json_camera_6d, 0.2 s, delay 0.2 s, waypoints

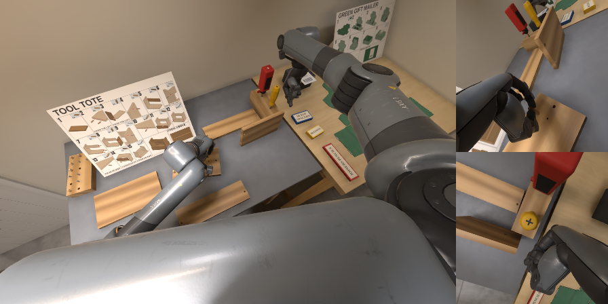R 265 -201 714, 12 99 7, -9 -6 99, 0, tips 23 44 80, 24 47 124, 6 44 75, -13 40 67. L -85 11 699, 0 43 90, -35 84 -40, 0, tips 17 -35 107, 25 -53 109, 6 -45 64, -14 -43 56. Base. Head -9 62. Camera 698, 0 -46 -89
{"right": {"position": [0.265, -0.201, 0.714], "rotation": [-0.989, 0.127, -0.081, -0.089, -0.061, 0.994], "gripper": 0.000, "thumb": [0.023, 0.044, 0.080], "index": [0.024, 0.047, 0.124], "middle": [0.006, 0.044, 0.075], "ring": [-0.013, 0.040, 0.067]}, "left": {"position": [-0.085, 0.011, 0.699], "rotation": [0.935, 0.321, -0.147, -0.353, 0.845, -0.402], "gripper": 0.000, "thumb": [0.017, -0.035, 0.107], "index": [0.025, -0.053, 0.109], "middle": [0.006, -0.045, 0.064], "ring": [-0.014, -0.043, 0.056]}, "base": [0.000, 0.000, 0.000], "head": [-0.159, 1.089]}

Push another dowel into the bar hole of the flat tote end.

{"right": {"position": [0.265, -0.201, 0.715], "rotation": [-0.988, 0.127, -0.085, -0.094, -0.063, 0.994], "gripper": 0.000, "thumb": [0.025, 0.043, 0.080], "index": [0.024, 0.047, 0.124], "middle": [0.006, 0.044, 0.075], "ring": [-0.013, 0.040, 0.067]}, "left": {"position": [-0.058, 0.023, 0.727], "rotation": [0.905, 0.384, -0.182, -0.425, 0.821, -0.381], "gripper": 0.000, "thumb": [0.019, -0.043, 0.104], "index": [0.024, -0.046, 0.104], "middle": [0.006, -0.044, 0.064], "ring": [-0.013, -0.043, 0.057]}, "base": [0.000, 0.000, 0.000], "head": [-0.159, 1.086]}
